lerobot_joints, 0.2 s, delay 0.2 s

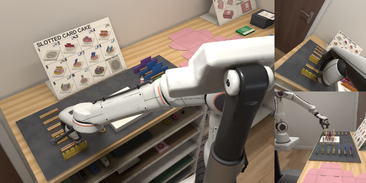R joints -46 -3 124 -63 40 68, 492 318 98, 11 1 -99, 99 9 11, 17, tips 21 47 176, 33 85 178, 9 85 178, -14 57 94, -30 56 84. Torso joints 440. Base. Camera -227 401 914, 67 -34 -66, -49 -87 -4
{"j1.pos": -45.8, "j2.pos": -2.6, "j3.pos": 124.3, "j4.pos": -62.5, "j5.pos": 40.1, "j6.pos": 68.3, "grip.pos": 12, "thumb_x.pos": 21.3, "thumb_y.pos": 47.2, "thumb_z.pos": 176.3, "index_x.pos": 33.3, "index_y.pos": 85.2, "index_z.pos": 177.7, "middle_x.pos": 9.2, "middle_y.pos": 85.3, "middle_z.pos": 177.7, "ring_x.pos": -14.1, "ring_y.pos": 57.1, "ring_z.pos": 93.9, "little_x.pos": -29.9, "little_y.pos": 55.6, "little_z.pos": 84.5, "t1.pos": 440.0, "forward.pos": 0.0, "left.pos": 0.0, "turn_left.pos": 0.0}

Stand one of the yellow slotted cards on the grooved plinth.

{"j1.pos": -46.5, "j2.pos": -1.0, "j3.pos": 125.2, "j4.pos": -64.5, "j5.pos": 38.3, "j6.pos": 72.6, "grip.pos": 12, "thumb_x.pos": 21.3, "thumb_y.pos": 47.3, "thumb_z.pos": 176.3, "index_x.pos": 33.3, "index_y.pos": 85.2, "index_z.pos": 177.7, "middle_x.pos": 9.4, "middle_y.pos": 84.9, "middle_z.pos": 177.6, "ring_x.pos": -14.2, "ring_y.pos": 57.1, "ring_z.pos": 94.1, "little_x.pos": -30.0, "little_y.pos": 55.7, "little_z.pos": 84.0, "t1.pos": 440.0, "forward.pos": 0.1, "left.pos": 0.3, "turn_left.pos": 0.0}
